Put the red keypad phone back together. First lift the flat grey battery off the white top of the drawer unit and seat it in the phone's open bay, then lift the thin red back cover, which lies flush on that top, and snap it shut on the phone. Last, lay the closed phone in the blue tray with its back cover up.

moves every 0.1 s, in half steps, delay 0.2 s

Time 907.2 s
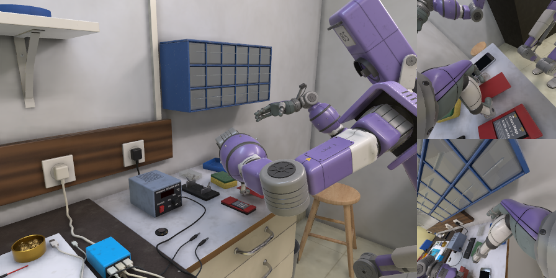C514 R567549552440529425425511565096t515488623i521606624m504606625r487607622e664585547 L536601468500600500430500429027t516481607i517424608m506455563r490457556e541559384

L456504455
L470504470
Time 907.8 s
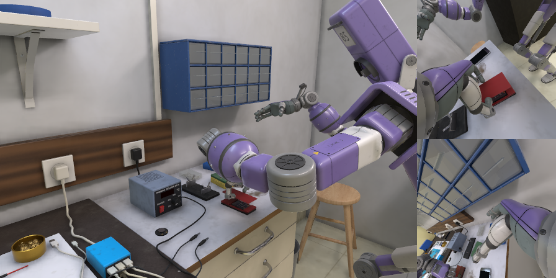C514 R567549552440529425425511565096t515488623i521606624m504606625r487607622e664585547 L525600456500600500430500429027t516481607i517424608m506455563r490457556e543555379

hold
hold
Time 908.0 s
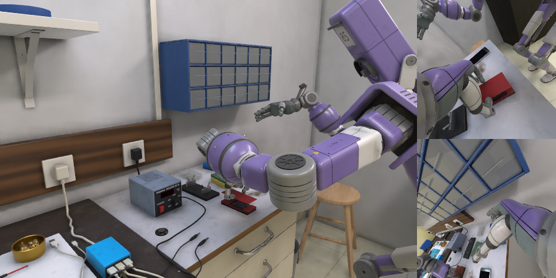C514 R567549552440529425425511565096t515488623i521606624m504606625r487607622e664585547 L525600456500600500430500429027t516481607i517424608m506455563r490457556e543555379

hold
L498512500500498500500
L498524500
L498528500
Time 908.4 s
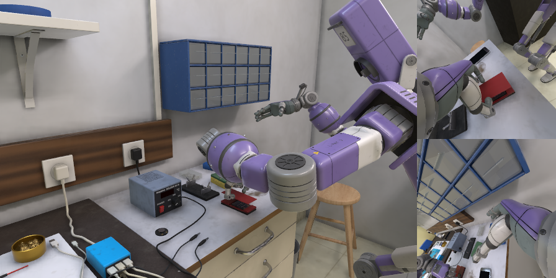C514 R567549552440529425425511565096t515488623i521606624m504606625r487607622e664585547 L524601456500600500430500429027t516481607i517424608m506455563r490457556e543555379

L500522500
L500516500
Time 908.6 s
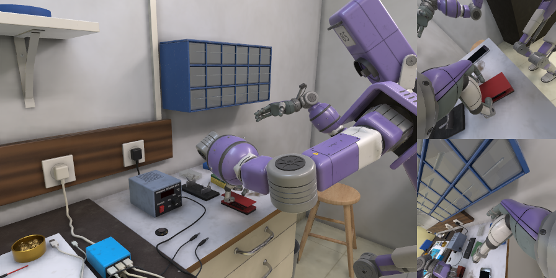C514 R567549552440529425425511565096t515488623i521606624m504606625r487607622e664585547 L524604456500600500430500428027t516481607i517424608m506455563r490457556e543556379

L500512500
L500508500
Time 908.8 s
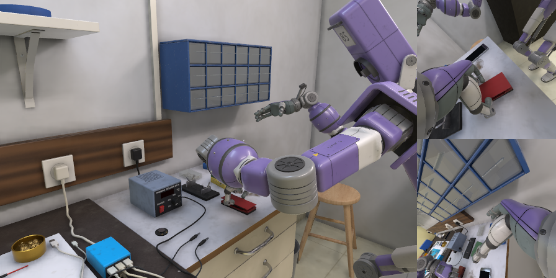C514 R567549552440529425425511565096t515488623i521606624m504606625r487607622e664585547 L524606456500600500430500428027t516481607i517424608m506455563r490457556e543557379

Lt500497499i500504499
Lt500499500i500501500
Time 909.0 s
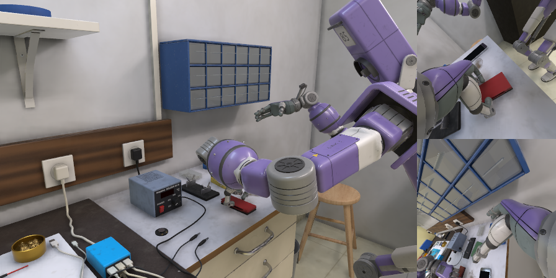C514 R567549552440529425425511565096t515488623i521606624m504606625r487607622e664585547 L524607456500600500430500428027t516482607i517424608m506455563r490457556e543557379

Lt500501500i500499500
Lt499501500i500498500
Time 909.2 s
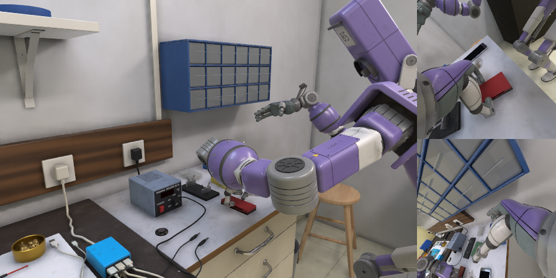C514 R567549552440529425425511565096t515488623i521606624m504606625r487607622e664585547 L524607456500600500430500428027t517482607i516424607m506455563r490457556e543557379

Lt500502501i500497501
Lt500502501
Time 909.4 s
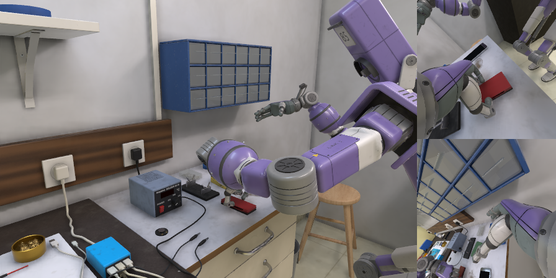C514 R567549552440529425425511565096t515488623i521606624m504606625r487607622e664585547 L524607456500600500430500428028t516482607i516423607m506455563r490457556e543557379

Lt500502501m500501502r500501502
Lm500501506r500501505
Li499500500m500502507r500501505
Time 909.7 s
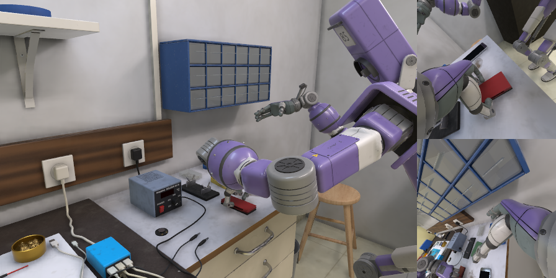C514 R567549552440529425425511565096t515488623i521606624m504606625r487607622e664585547 L524607456500600500430500428031t516484607i516421608m506455563r490457556e543557379

Lm500500506r500501505
Lm500500505r500501505
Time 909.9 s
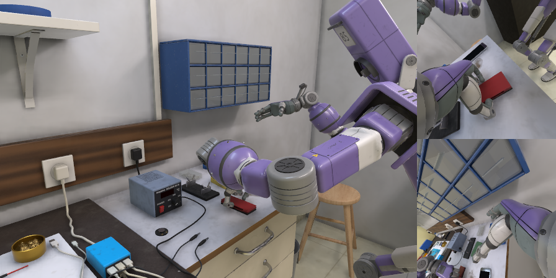C514 R567549552440529425425511565096t515488623i521606624m504606625r487607622e664585547 L524607456500600500430500428031t516485608i516421608m506457567r490458559e543557379

Lm500499504r500501504
Lr500501503
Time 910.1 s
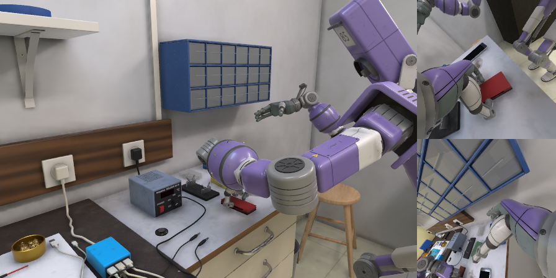C514 R567549552440529425425511565096t515488623i521606624m504606625r487607622e664585547 L524607456500600500430500428031t516485608i516421608m506457571r490459562e543557379

Lt500501501i500500501
L500494500
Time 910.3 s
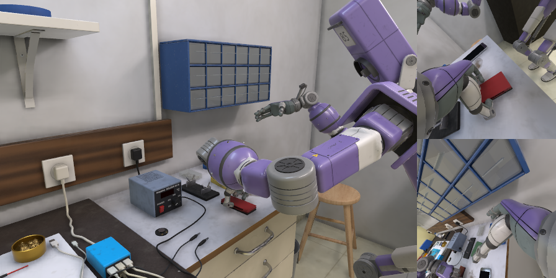C514 R567549552440529425425511565096t515488623i521606624m504606625r487607622e664585547 L524607456500600500430500428031t516485608i516421608m506456574r490459565e543557379

L500488500
L500488500
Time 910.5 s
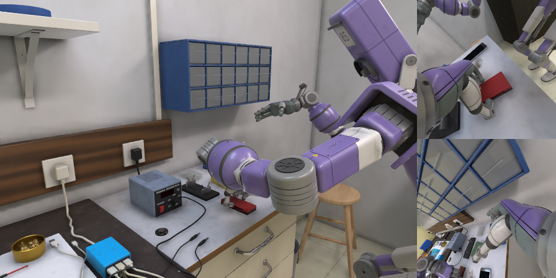C514 R567549552440529425425511565096t515488623i521606624m504606625r487607622e664585547 L524607456500600500430500428032t516485608i516421609m506456574r490460566e543557379

L500490500t500498498i500502498
Lt500495498i500504498
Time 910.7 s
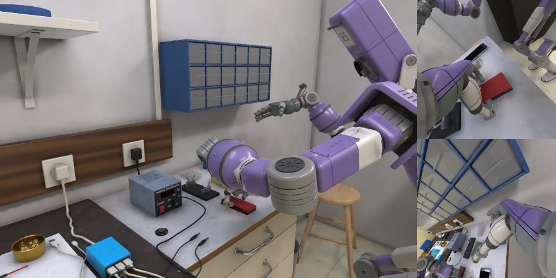C514 R567549552440529425425511565096t515488623i521606624m504606625r487607622e664585547 L524605456500600500430500428032t516486609i516421609m506456574r490460566e543557379

L502496500i501504499
Lt501495499i501505500
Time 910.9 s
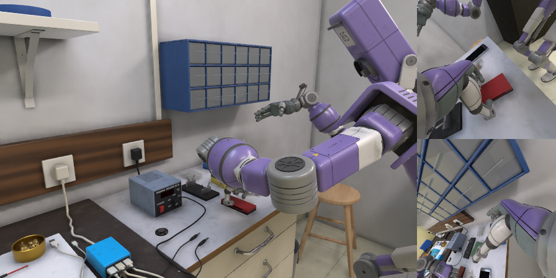C514 R567549552440529425425511565096t515488623i521606624m504606625r487607622e664585547 L524605456500600500430500428030t516484608i516422608m506456574r490460566e543556379

L502500500t501496499i501505500
L500502500
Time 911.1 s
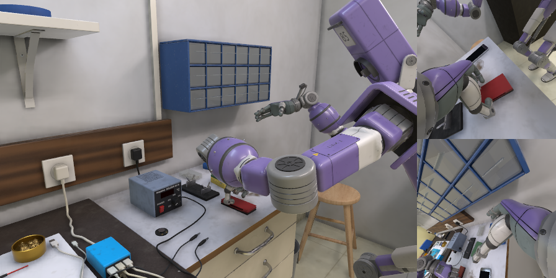C514 R567549552440529425425511565096t515488623i521606624m504606625r487607622e664585547 L525604456500600500430500428026t516481607i516425608m506456574r490460566e543556379

L500504500t500498500i500502500
L500506500t499502500
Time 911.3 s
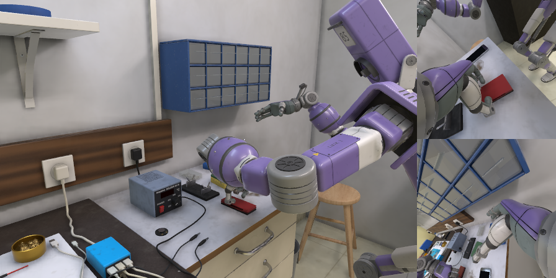C514 R567549552440529425425511565096t515488623i521606624m504606625r487607622e664585547 L525604456500600500430500428021t517478606i517429608m506456574r490460566e543556379

L500510500t499500500i500503499m500500498r500500498
L500514500t500499500i499500500m500500501r500500501
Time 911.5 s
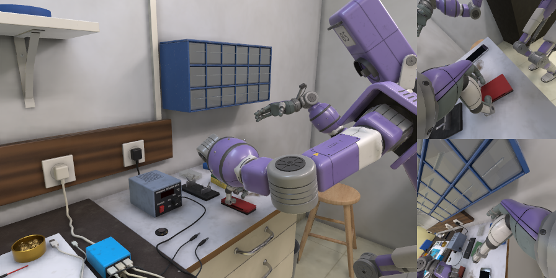C514 R567549552440529425425511565096t515488623i521606624m504606625r487607622e664585547 L525605456500600500430500428020t517477606i517429608m506456574r490460566e543556379

L500516500i500502500m500501500r500499500
L500518500i500498501m500500501r500500501
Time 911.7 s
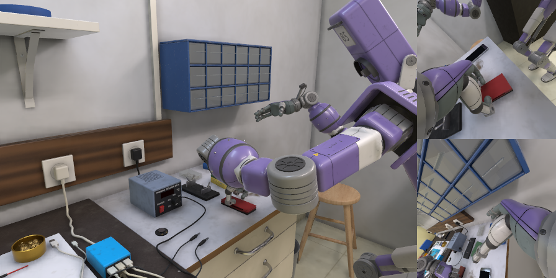C514 R567549552440529425425511565096t515488623i521606624m504606625r487607622e664585547 L525606456500600500430500428020t516478606i517431607m506456573r490460565e543557379

L500524500
L500528500
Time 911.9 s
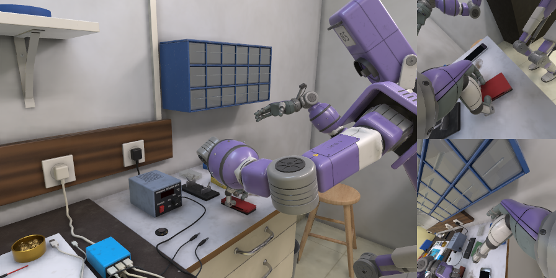C514 R568549552440529425425511565096t515488623i521606624m504606625r487607622e664585547 L525606456500600501430500428018t516477606i517431606m506457574r490459566e543557379

L500530500
Lt500501502i499498503
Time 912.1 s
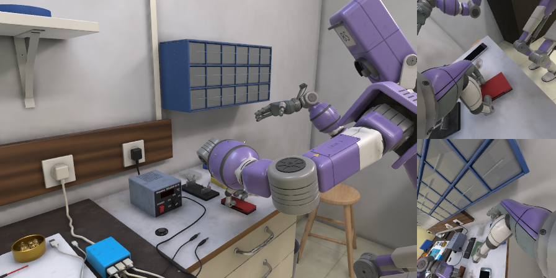C514 R568549552440529425425511565096t515488623i521606624m504606625r487607622e664585547 L525607456500600501430500428018t517477605i518430606m506456574r490460566e543557379

Lt500499502i499501502m500500499r500500499
L502520500t500496501i500503501m500500497r500500497
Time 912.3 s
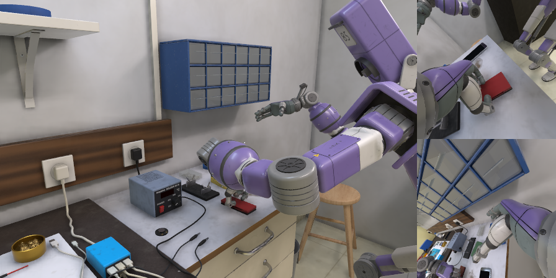C514 R568549552440529425425511565096t515488623i521606624m504606625r487607622e664585547 L524607456500600501430500428018t517477605i518430605m506456574r490460566e543557379

L502510500
L500502500m500500497r500500497
L500494500i500502501m500500497r500500498
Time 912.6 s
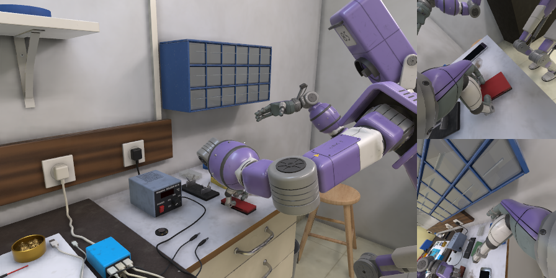C514 R568549552440529425425511565096t515488623i521606624m504606625r487607622e664585547 L525607456500600501430500428017t516476605i517431605m506456572r490460564e543557379

L502486500t501500501i500500501m500500499r500500499
L502480500t500503501i499497501m500500503r500500502
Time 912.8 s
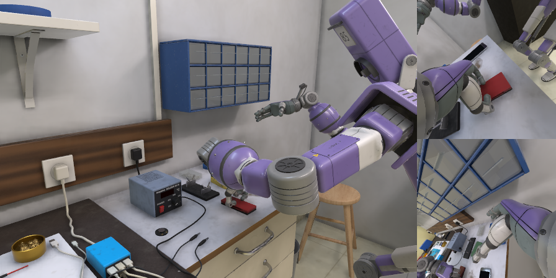C514 R567549552440529425425511565096t515488623i521606624m504606625r487607622e664585547 L524607456500600500430500428014t517473605i518433606m506456570r490460562e543557379

L502482498505500505500t499510501i499491501m500500505r500500504
L502486498511500511500t499503501i499497501
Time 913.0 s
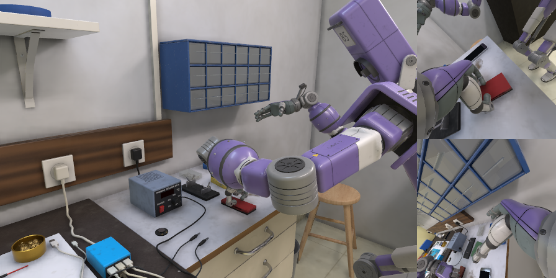C514 R567549552440529425425511565096t515488623i521606624m504606625r487607622e664585547 L525605456500600500430500428014t517474606i517433607m506456570r490460562e543556379

L503486496518500518500t499506500i499494500
L505484495523500523500t500502500i500498500
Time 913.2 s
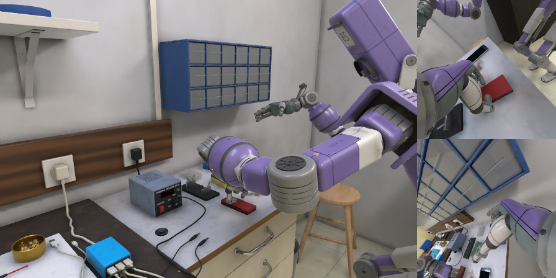C514 R567549552440529425425511565096t515488623i521606624m504606625r487607622e664585547 L525603456497600502430500428023t516479607i517427607m506456574r490460565e544554377

L507482495526502527500t499508504i499492504
L507482495526502527500t499511511i499489513
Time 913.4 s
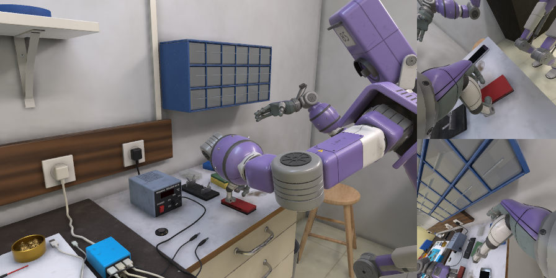C514 R567549552440529425425511565096t515488623i521606624m504606625r487607622e664585547 L525602456491599509430500428025t516481607i516425608m506456574r490460566e546548372

L503484496523502521500t499509511
L501490496516500516500
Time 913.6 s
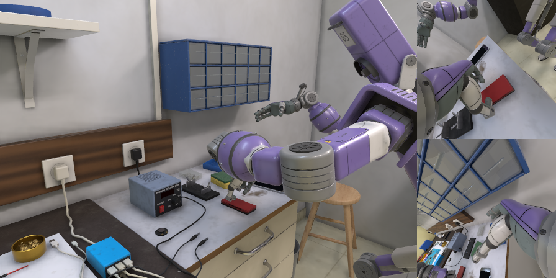C514 R567549552440529425425511565096t515488623i521606624m504606625r487607622e664585547 L525600456481597518430500429031t516485610i516421611m506456574r490460566e549539367

L500496498509500507500t499501502
L500498500t500501501
